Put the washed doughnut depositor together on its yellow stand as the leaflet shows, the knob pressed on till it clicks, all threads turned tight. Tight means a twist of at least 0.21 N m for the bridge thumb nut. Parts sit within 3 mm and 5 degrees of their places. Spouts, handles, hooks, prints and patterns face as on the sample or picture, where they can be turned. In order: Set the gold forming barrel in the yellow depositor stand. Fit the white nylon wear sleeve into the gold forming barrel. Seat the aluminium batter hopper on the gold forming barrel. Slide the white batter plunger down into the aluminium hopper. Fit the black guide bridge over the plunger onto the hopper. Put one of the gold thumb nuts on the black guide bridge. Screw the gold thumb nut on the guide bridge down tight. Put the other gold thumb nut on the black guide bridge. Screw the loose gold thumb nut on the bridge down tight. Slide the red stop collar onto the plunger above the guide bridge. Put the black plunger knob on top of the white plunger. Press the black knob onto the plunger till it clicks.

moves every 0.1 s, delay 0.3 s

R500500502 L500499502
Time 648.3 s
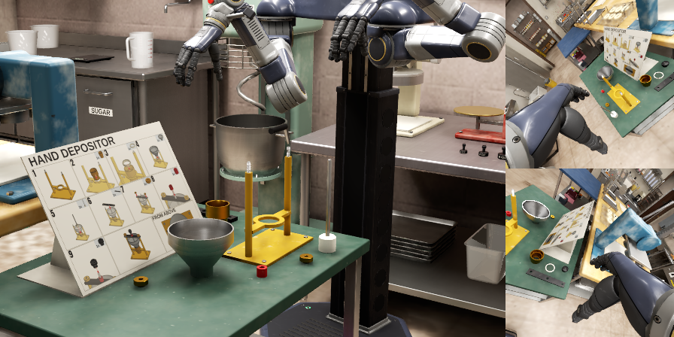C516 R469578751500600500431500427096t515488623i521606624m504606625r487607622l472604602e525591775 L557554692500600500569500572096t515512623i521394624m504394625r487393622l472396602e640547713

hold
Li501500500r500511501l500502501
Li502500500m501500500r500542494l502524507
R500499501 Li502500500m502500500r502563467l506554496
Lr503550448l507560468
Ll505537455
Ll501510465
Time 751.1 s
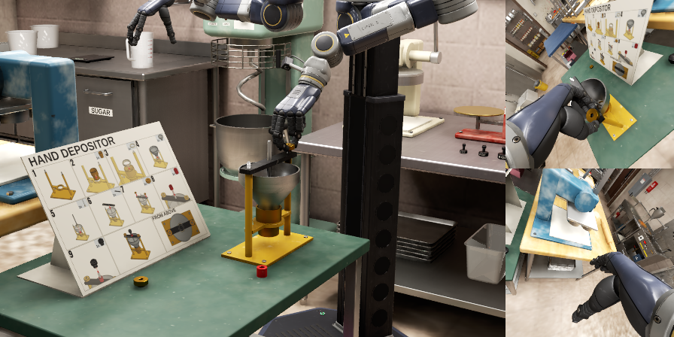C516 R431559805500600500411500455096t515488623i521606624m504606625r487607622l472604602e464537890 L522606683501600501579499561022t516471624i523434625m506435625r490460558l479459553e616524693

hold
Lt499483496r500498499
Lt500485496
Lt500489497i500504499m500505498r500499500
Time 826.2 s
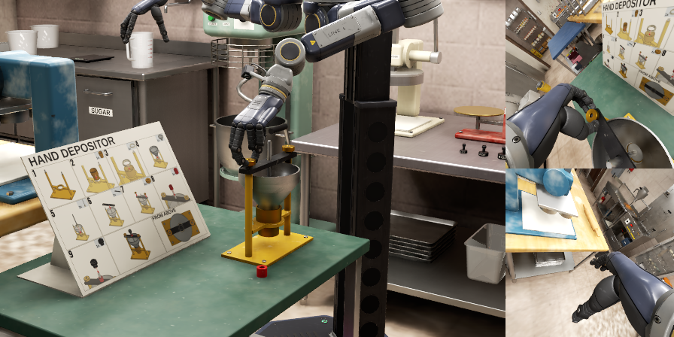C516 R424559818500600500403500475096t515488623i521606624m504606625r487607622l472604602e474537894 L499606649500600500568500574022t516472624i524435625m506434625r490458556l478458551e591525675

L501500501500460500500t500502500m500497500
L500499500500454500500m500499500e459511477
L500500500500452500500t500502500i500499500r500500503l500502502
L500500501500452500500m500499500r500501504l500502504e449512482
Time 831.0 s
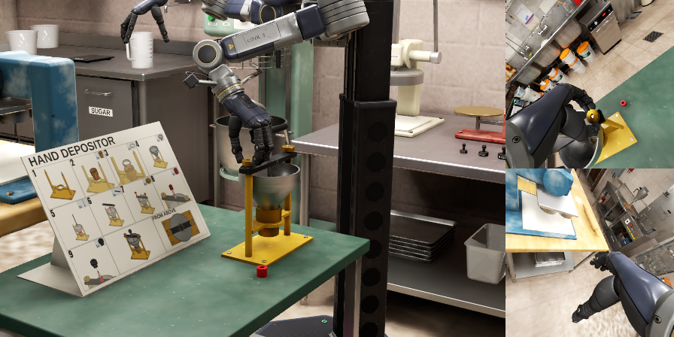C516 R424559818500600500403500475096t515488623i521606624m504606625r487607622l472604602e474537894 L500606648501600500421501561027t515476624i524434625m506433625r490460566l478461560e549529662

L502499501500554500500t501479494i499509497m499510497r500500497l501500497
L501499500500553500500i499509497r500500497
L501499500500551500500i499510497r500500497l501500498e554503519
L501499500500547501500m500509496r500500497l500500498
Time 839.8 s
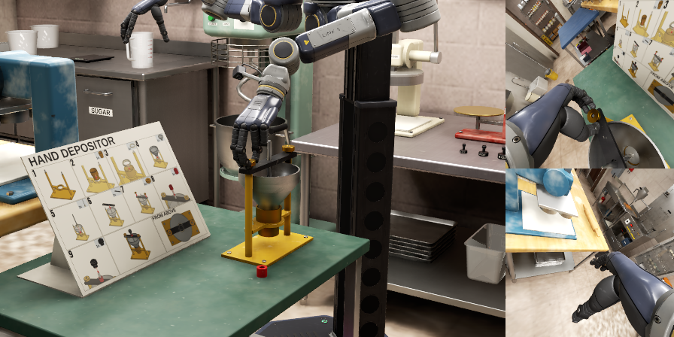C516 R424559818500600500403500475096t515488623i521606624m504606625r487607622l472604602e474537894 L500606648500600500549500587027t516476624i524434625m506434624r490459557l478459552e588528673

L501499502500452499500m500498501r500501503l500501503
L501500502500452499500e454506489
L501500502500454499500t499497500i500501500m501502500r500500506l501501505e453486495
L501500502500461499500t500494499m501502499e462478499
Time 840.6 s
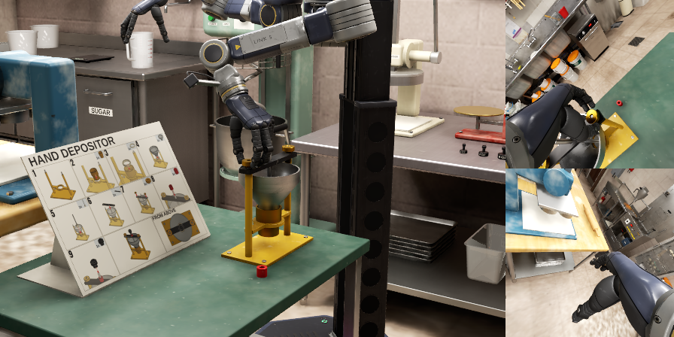C516 R424559818500600500403500475096t515488623i521606624m504606625r487607622l472604602e474537894 L500606648500600500425500566030t515475624i524431625m506431625r490460564l479461558e552531661

L501500500500515500500t500494499i500501500m500501499
L501500501500531500500t501486497i499504499m499504498r500500498l500500498e515488503
L501499501500546500500r500500497e531491504
L501499500500553500500t500490498m500504499l501500497
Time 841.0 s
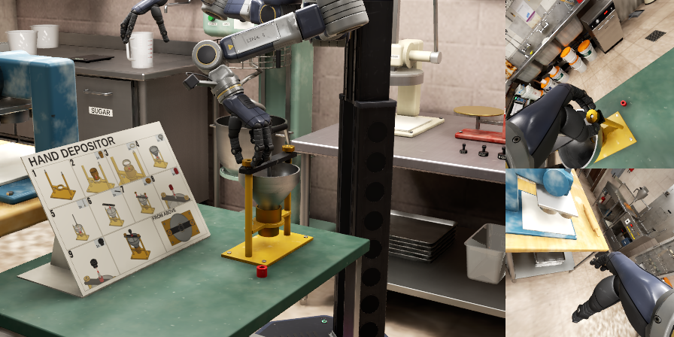C516 R424559818500600500403500475096t515488623i521606624m504606625r487607622l472604602e474537894 L500606648500600500419501558027t515476624i524435625m507435625r490459566l479461559e549528662

L501499500500554501500t500489497i499505498m500505498r500500497
L502499500500554501500t500487497i499506498m500506498r500500497l501499498
L501499500500553500500t500484496i499507498l500500498e557506519
L501498500499548500500t499482495i499508498m500507497r500500497l500500498
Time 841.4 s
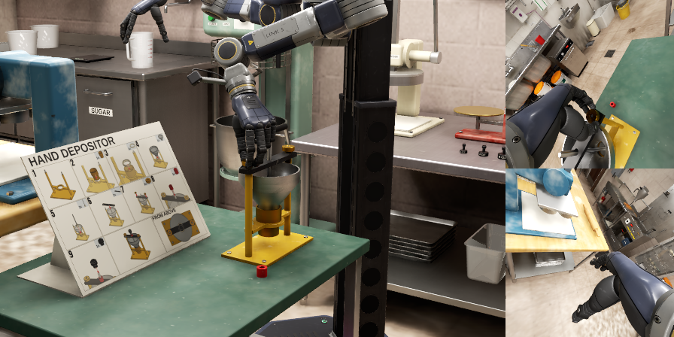C516 R423559818500600500403500475096t515488623i521606624m504606625r487607622l472604602e474537894 L499606648501600500466500594023t516473624i523435625m506436625r490460563l479461557e562525664

L501499500500542501500t499480494i499510497m500508497l500500498
L501499500500535501500t499481494r500499497l500499498e526501516
L501498499500520501500t499480494i499512497m500510497l500499498
L501498499500507501500
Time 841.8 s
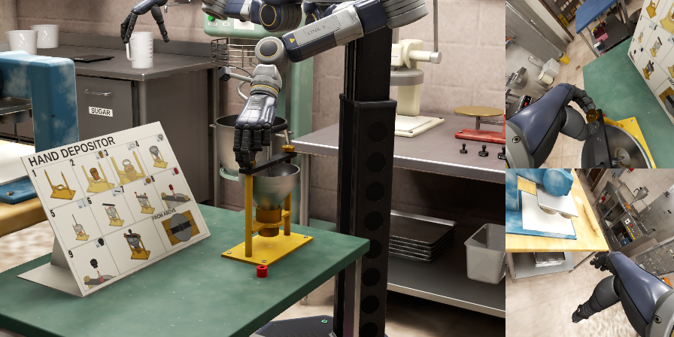C516 R424559818500600500403500475096t515488623i521606624m504606625r487607622l472604602e474537894 L500606649501600500548500588022t516472624i523435625m506436624r490460559l479460554e587524673

Lt499483495i498510497m500508497r499499499l500499499
Lt499480494i498510497m500509496l500499499
Lt499485496i499507498m500507498r500499499
L502499500500498500500t500495499i500502499m500502499r501500500
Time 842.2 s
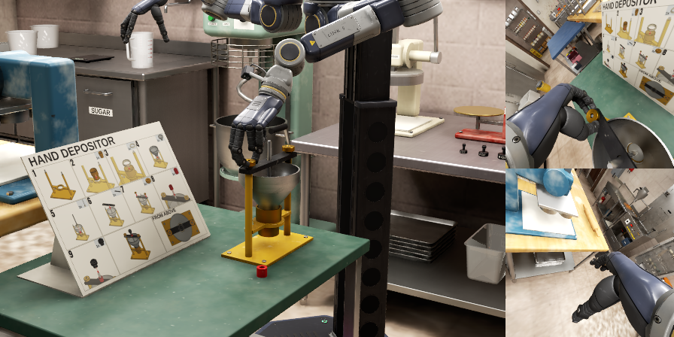C516 R424559818500600500403500475096t515488623i521606624m504606625r487607622l472604602e474537894 L499606649500600500569500572021t516472624i524436625m506437625r490459557l479459552e591524675

L502499500500496500500t500501500i500499500m500499500l500501501
L501499500500492500500t500502500i500498500m500498500r500501501
L501499500500485500500t500503500i500497500m500497500
L501500501500472500500t500503500i500496500m500496500
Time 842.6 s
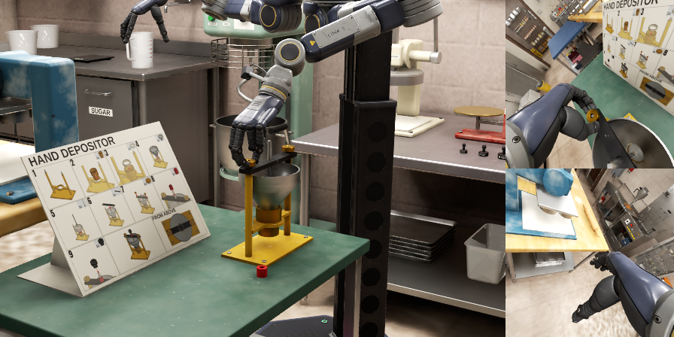C516 R424559818500600500403500475096t515488623i521606624m504606625r487607622l472604602e474537894 L500606648500600500568500574023t516473624i524435625m506436625r491458556l478458551e591525675

L500500501500459500500t500503500
L499500501500453500500t500501500i500498500m500497500r500500502l501500501e458513476
L500500501499452500500t499500500i500499500r500501504l500500503
L500499501499452499500m500498500l500501503e451512481
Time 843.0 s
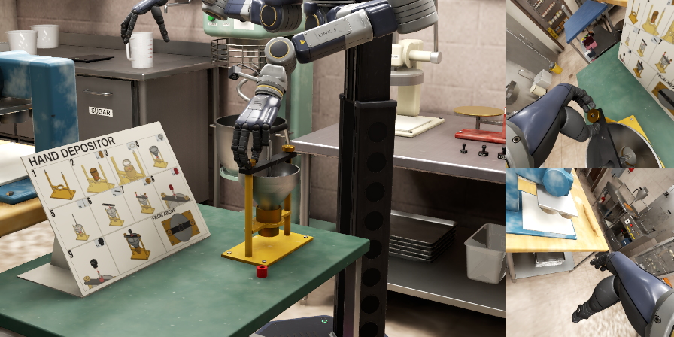C516 R424559818500600500403500475096t515488623i521606624m504606625r487607622l472604602e474537894 L500606648500600500532500595031t516477624i524431625m506432625r490459557l478459552e584530670

L501499501500452499500
L501500502501452499500r500500502l500500502e455503490
L501501502501455499500t500499500i499500500r500500505l501501504e454483496
L501499501500462499500t500493499i499503500m500503499r499500504e462476500
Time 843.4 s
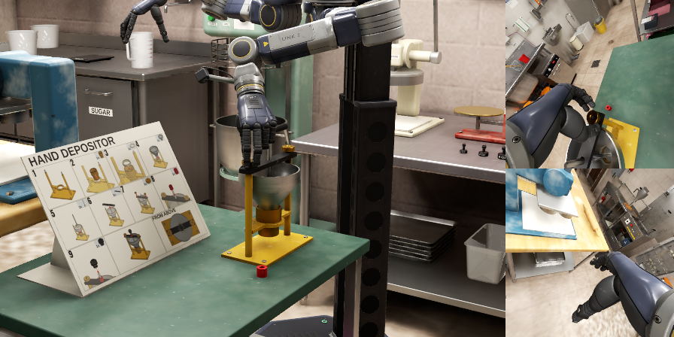C516 R424559818500600500403500475096t515488623i521606624m504606625r487607622l472604602e474537894 L500606648500600499462501593033t515478624i524430625m506429625r491460561l478460555e565536662

L500498501499472500500t500496500i500504500m500504500e474483502
L501498501500486500500t500499500i500504500m500504500r500500501l500500501
L502499500500499500500t501502500i500504500m500504500
L502500500500507500500t501498500i499500500m501500500
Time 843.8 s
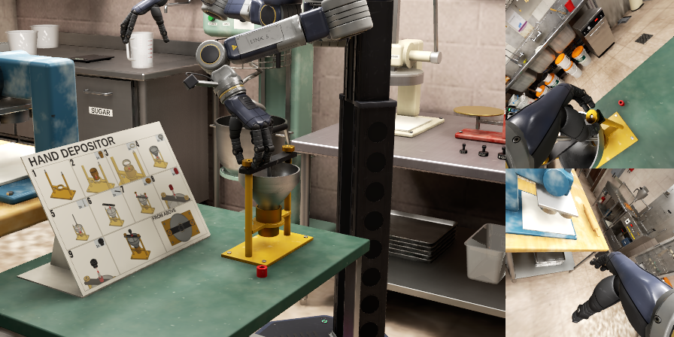C516 R423559818500600500403500475096t515488623i521606624m504606625r487607622l472604602e474537894 L499606648501600500418501558028t514475624i524432625m506432625r490460565l479461559e549529662

L501500500500516500500t501490498i500503499m500502499r500499499l500499499e506493501
L501499501500532500500t501481496i499506498m500506498r500500497l501500497
L501499501500547500500t501480494i499508497m499507497l501499497e534492504
L502499500500553501500t501480494i499509498m500508497r500500497
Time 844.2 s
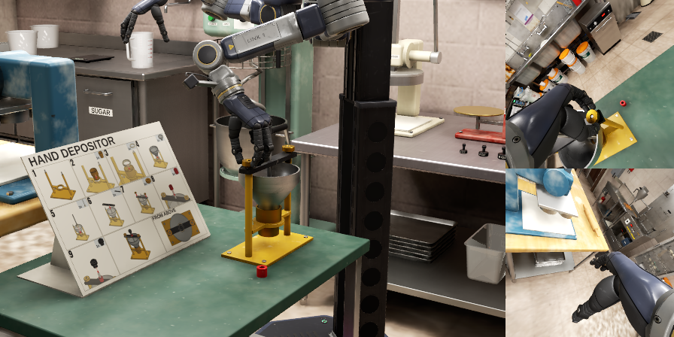C516 R424559818500600500403500475096t515488623i521606624m504606625r487607622l472604602e474537894 L500606648501600500421501561026t515475624i523435625m507434625r490460566l478461559e549528662

L502499499500555501500t501480493i499509497r500500497l501500498
L502499500500555500500r500500497l500500498e555498516
L502499500500553500500r500500497l500500498e556504520
L501499499499547501500r500500497l500500498
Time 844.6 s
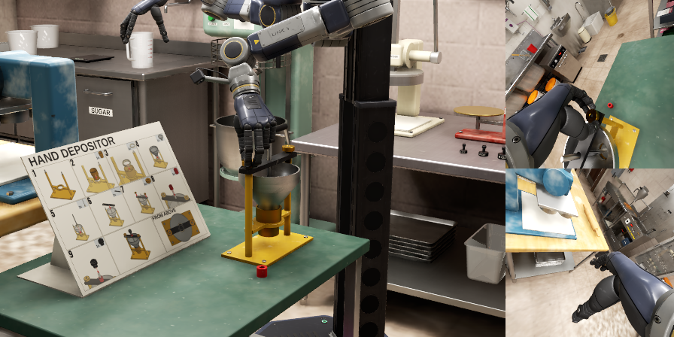C516 R424559819500600500403500475096t515488623i521606624m504606625r487607622l472604602e474537894 L499606649500600500488500599022t516472624i524436625m506435624r490460562l479460556e568524665

L501499500499542501500e535500519
L501498499500534501500t499480494r500499498l500499498e526500515
L501498499500519501500
hold
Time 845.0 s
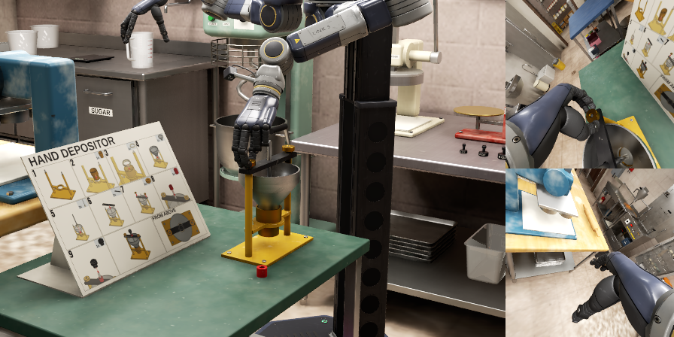C516 R424559818500600500403500475096t515488623i521606624m504606625r487607622l472604602e474537894 L500606649500600500549500587022t517472624i524435625m506435624r491460559l479460554e584524671

Lr499499499l500499499
hold
Lt499487496i499506498m500505498
L501499499500499500500t500497500i500502500m500501500r501500500l500501500
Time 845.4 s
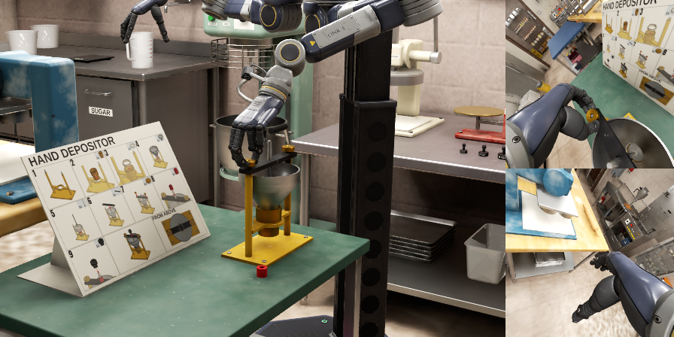C516 R424559818500600500403500475096t515488623i521606624m504606625r487607622l472604602e474537894 L500606649500600500569500573022t517472624i524435625m506435624r490459557l478459552e590524675

L501499499500496500500t500501500i500499500m500499500r501501501l500501501
L501499499500492500500t500502500i500497500m500498500
L501499500500484500500t500502500i500496500m500496500
L501500501500470500500i500497500m500497500
L500500501500458500500t500501499i500499500
L499499501499453500500i500501500e457513476
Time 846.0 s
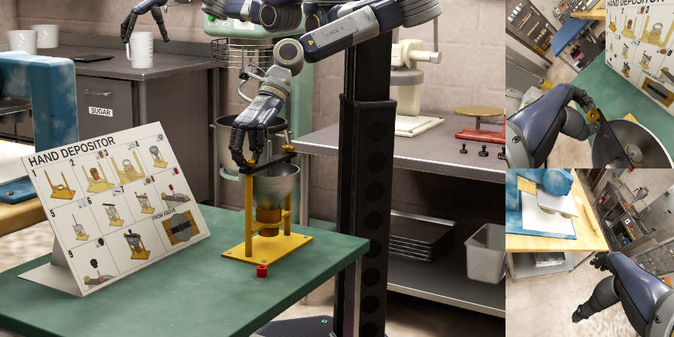C516 R424559818500600500403500475096t515488623i521606624m504606625r487607622l472604602e474537894 L500606648500600500564500577026t517475624i524433625m507434624r491459557l478459552e590525675

L500499500499452500500t499501500r500500501l501500501
L501500501500452500500i500500501m500499500r500500502e450511483
L501500502500452499500i500499500l500500502
L501499501500452499500r500500502e456509490
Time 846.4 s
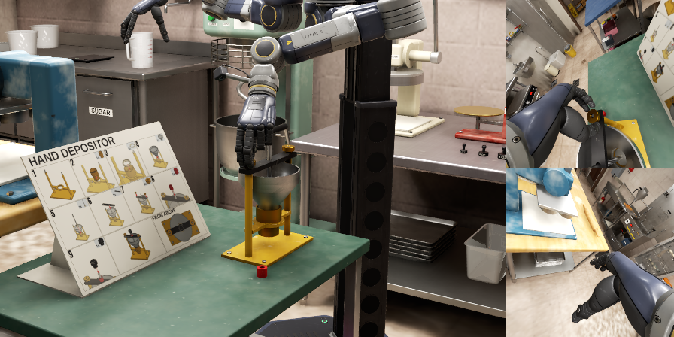C516 R424559818500600500403500475096t515488623i521606624m504606625r487607622l472604602e474537894 L500606648500600500505500600030t517476624i524431625m507431624r491460558l478459552e574533665

L501500502501455499500t499499500i500501500m500499501r499500507l500501506e458492495
L501500502501463499500t499493499i499504500m500502500r499500505l501501505e465482499
L500499501500474500500t499495500i500503500m500504500r499500504l501501504e476484501
L501498501500488500500t500499500i500504500m500505500
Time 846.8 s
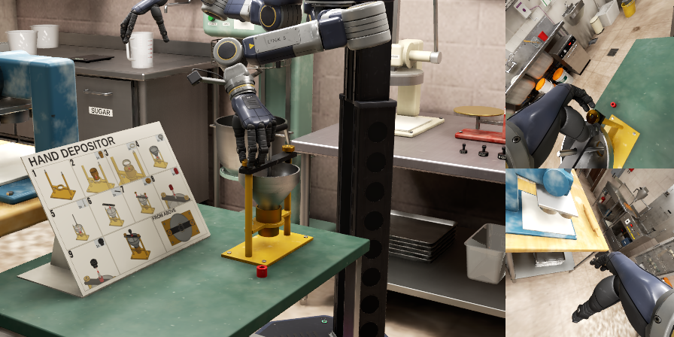C516 R424559818500600500403500475096t515488623i521606624m504606625r487607622l472604602e474537894 L500606648500600500438500578032t516477624i524431625m507430625r491460560l478460554e555534661

L502498500500499500500t500502500m500504500r500500501
L502499500500507500500t501495499i500501500m500501500
L501500500500517500500t501487497i499503499m500502499r500500497l500500498e505491502
L501500500500534500500t501485497i499504499m500503499
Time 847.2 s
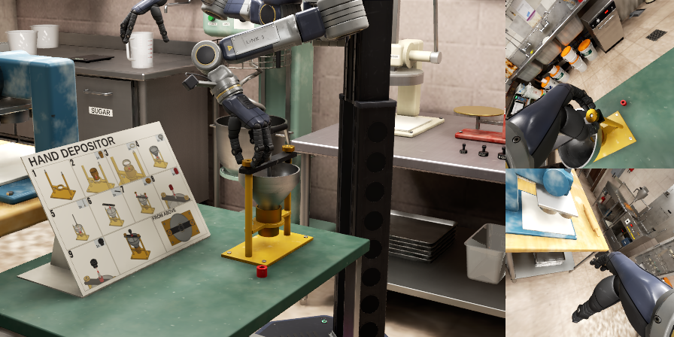C516 R424559818500600500403500475096t515488623i521606624m504606625r487607622l472604602e474537894 L499606649501600500417500556026t515475624i524434625m507434625r490460566l479461559e550530661

L501499500500548500500t500488498m500502499r500500497l501500497e531483506
L502499500500554501500t501487496i499505498m500504498r500500497l501499497
L502499499500555501500t501485496i499507498m499505498
L501499499500555501500t501483495i499508498m499506498r500500497l500500498e557501516
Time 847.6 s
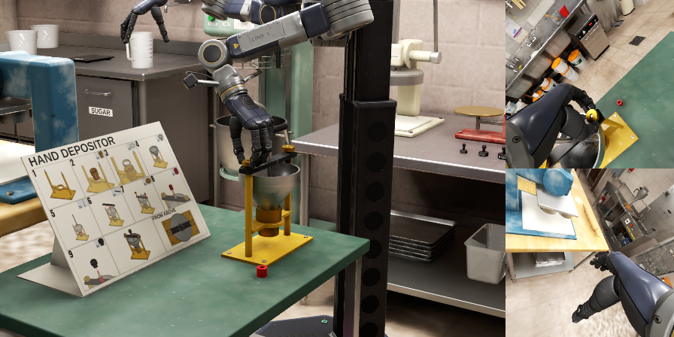C516 R423559818500600500403500475096t515488623i521606624m504606625r487607622l472604602e474537894 L499606648501600500442500582023t515472624i523435625m507435625r490460563l479461558e557525663

L501499500499553500500t500480494i499509497m500507497r500499497l500500498
L501499500499548501500t500479493i499510497l500500498e548508521
L501499500500543501500r500499497l500499498e538509519
L501498499500533501500t500478493i499512497m500509497l500499498
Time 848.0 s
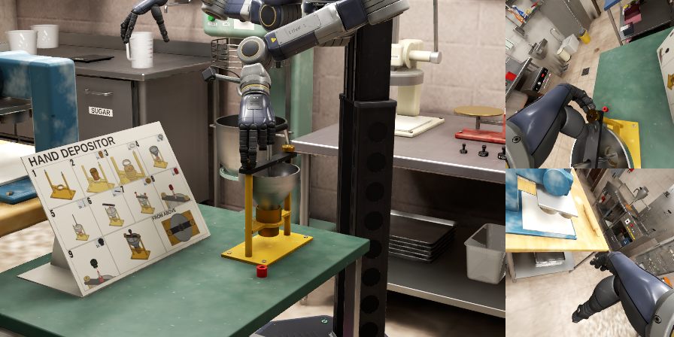C516 R424559818500600500403500475096t515488623i521606624m504606625r487607622l472604602e474537894 L500606649500600501519499598022t516472624i523435625m506435624r490460560l479460555e579523669

L501498499499517501500t500479493r500499498
hold
hold
Lr499498499l500499499
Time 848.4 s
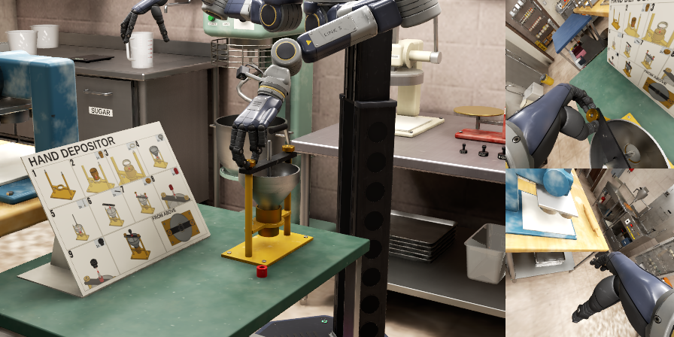C516 R424559818500600500403500475096t515488623i521606624m504606625r487607622l472604602e474537894 L500606649501600501566499575022t516471624i524435625m507435624r490459557l478459552e590524675

Lt500488497i499506498m499505498r500499500l500499500
L501499499500498501500t500499500i500501500m500501500r500501500l500500501
L501499499500495500500t500501500i500499500m500499500l500501501
L501499500500491500500t500502500i500497500m500497500
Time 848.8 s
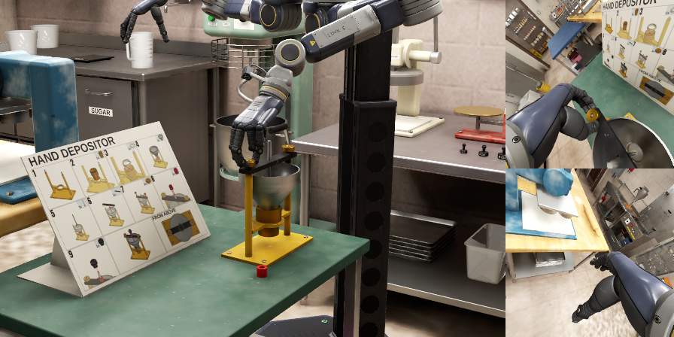C516 R424559818500600500403500475096t515488623i521606624m504606625r487607622l472604602e474537894 L500606649500600500569500573022t515472624i524435625m507435625r490457556l478458551e591524675

L501500500500482500500t500503500i500496500m500496500
L500500500500467500500i500496500m500496500
L500499501500456500500e464513478
L500499501499453500500
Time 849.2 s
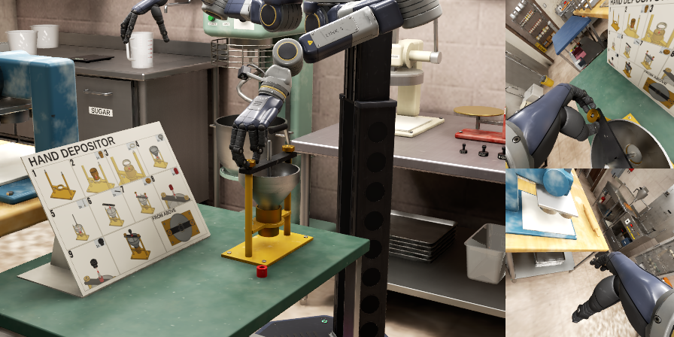C516 R424559818500600500403500475096t515488623i521606624m504606625r487607622l472604602e474537894 L500606648500600500560500580027t516475624i524433625m507433625r490459556l478459552e590525675

L500499501499452500500r500500502l501500502e452512479
L500500502500452499500l501501502
L501500501500452499500l501501502e452513487
L501500501501452499500r500500502e454503492
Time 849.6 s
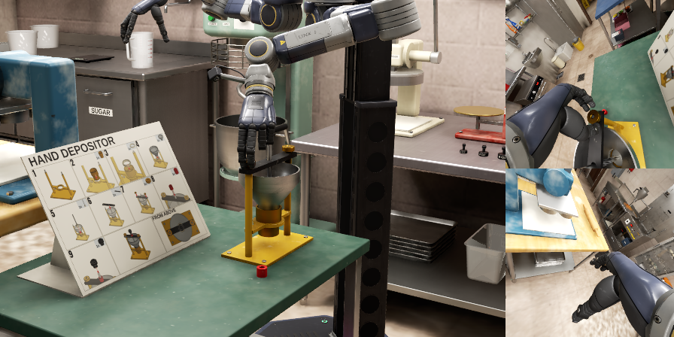C516 R424559818500600500403500475096t515488623i521606624m504606625r487607622l472604602e474537894 L500606648499600500501500600032t515477624i524430625m507430625r490459556l478459552e578531667

L501499502501456500500t500497500i499502500r500501508l500501506e458488497
L501499502500465500500t500490498i499505499m500503499r500501506l500500504e467482500
L501499501500477500500t499495500i499505500m500504501r500500505l500500504e478486501
Lt500501500i500504500
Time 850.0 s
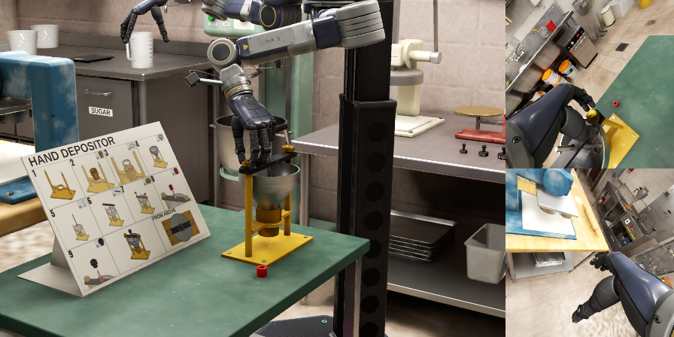C516 R424559818500600500403500475096t515488623i521606624m504606625r487607622l472604602e474537894 L500606648500600500430500571031t516476624i524430625m507430625r490459561l478461556e554534661

L502499499500501500500i500499500m500504500r500500501
L502499500500509500500t502492498i500502499m500502498
L501499500500520500500t502483496i499506498m499505497r500500497l501500498
L500499500500537500500t502481495i499507498m499505498e519485504
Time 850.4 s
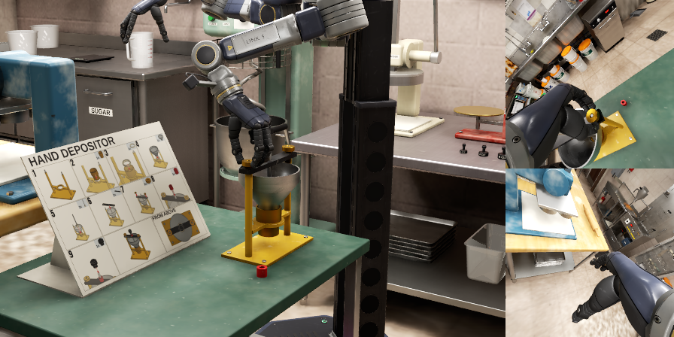C516 R424559818500600500403500475096t515488623i521606624m504606625r487607622l472604602e474537894 L499606648500600500417500556026t514475624i524434625m507434626r490459566l478461559e549530662

L501499500500550500500t501482495i499507498m500506498r500500497l501499497
L502499500500554500500t501481495i499509498m500507498r500500497e547495508
L502499499500554501500t501479493i499510497m500508497l500500498
L501499499500554501500r500500497l500500498
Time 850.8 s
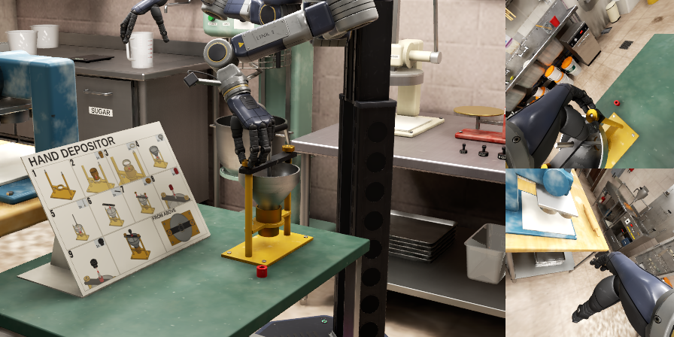C516 R423559818500600500403500475096t515488623i521606624m504606625r487607622l472604602e474537894 L499606649500600500446500584022t515472624i523435625m506435624r490460563l479461558e554527662

L501499500499551500500r500500497l500500498e552502520
L501499500499546501500l500499498
L501499500500542501500r500499497l500499498e534500519
L501499499500531501500
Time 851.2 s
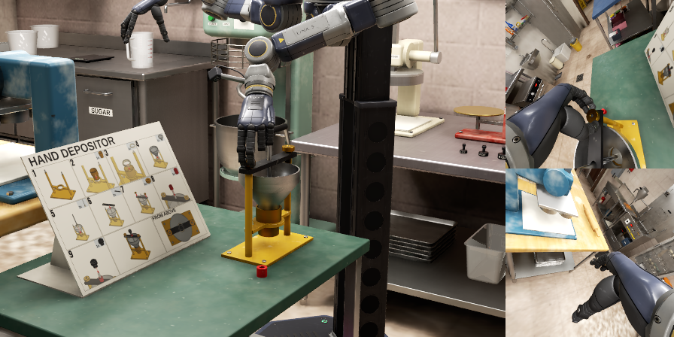C516 R424559818500600500403500475096t515488623i521606624m504606625r487607622l472604602e474537894 L500606649501600500530499595021t515472624i524435625m506436624r490460560l479460554e581525670

L501499499499515501500l500499498
Lr499499499
hold
hold
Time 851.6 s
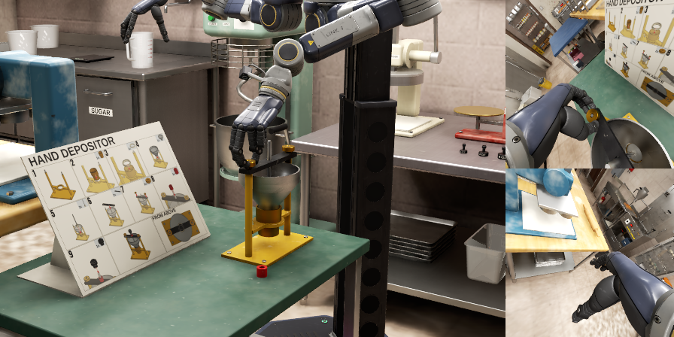C516 R424559818500600500403500475096t515488623i521606624m504606625r487607622l472604602e474537894 L500606649500600500568500573021t516472624i524435625m506436624r490459557l478459552e590524675

L501499499500499500500t500489498i499505499m500504499
L501499499500497500500t500499500i500501500m500501500r501500500
L501499499500493501500t500501500i500499500m500499500
L501499500500487500500t500502500i500497500m500497500
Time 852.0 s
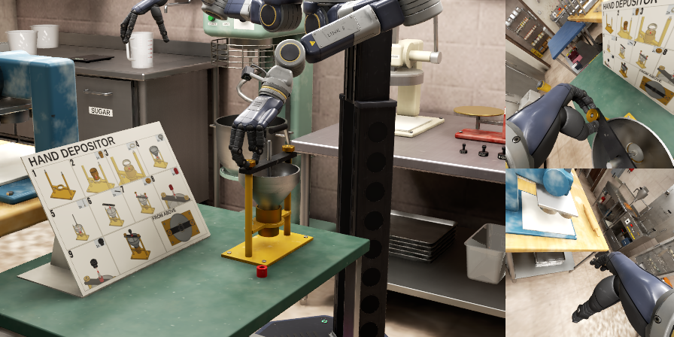C516 R424559818500600500403500475096t515488623i521606624m504606625r487607622l472604602e474537894 L500606649500600500568500573021t516472624i524435625m506436624r490458556l478458551e590524675

L501500500500473500500t500502500i500496500m500496500
L500500501500460500500e470514480
L499499501500453500500t500501499i500499500
L499499500499452500500e451511478
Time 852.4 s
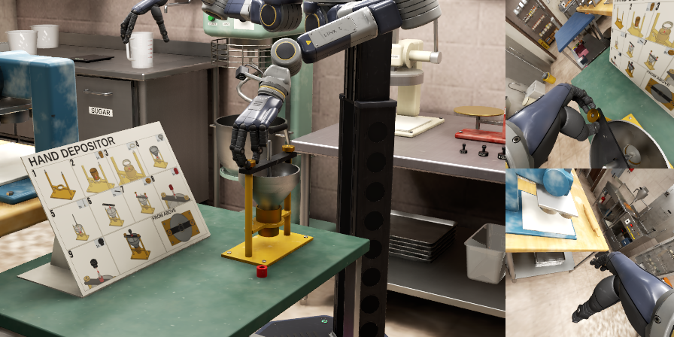C516 R424559818500600500403500475096t515488623i521606624m504606625r487607622l472604602e474537894 L500606648500600500556500583027t515475624i524433625m506434624r491458557l478458551e590526674

L500500501500452500500t500501500m500499500r499501502l500501502
L501499502500452499500e453514485
L501499501500452499500e455512489
L501500501500454499500t500498500i500501500m500501500r500501508l501502507e457496494
